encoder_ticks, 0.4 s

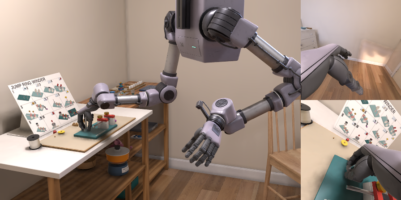R joints 2 7 90 -24 -71 57, 469 -396 44, 0 0 -100, 61 -79 0, 21, tips 15 27 125, 22 64 125, 5 63 126, -11 40 66, -27 38 59. L joints -58 14 126 -68 -41 147, 243 364 164, 72 -6 -69, -24 -95 -17, 96, tips 15 12 123, 26 -105 124, 5 -106 125, -16 -106 122, -40 -102 103. Torso joints 622. Base. Camera 700 1389 619, -30 -92 -24, -95 31 -2
2075,2127,3072,1779,1245,2699,21,15,27,125,22,64,125,5,63,126,-11,40,66,-27,38,59,1385,2204,3478,1274,1585,3725,96,15,12,123,26,-105,124,5,-106,125,-16,-106,122,-40,-102,103,622,0,0,2048

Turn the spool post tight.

2143,2089,2984,1679,1124,2926,3,18,55,115,21,52,121,5,51,120,-11,40,63,-27,38,56,1386,2203,3478,1274,1586,3723,96,15,12,123,26,-105,124,5,-106,125,-16,-106,122,-40,-102,103,622,0,0,2048
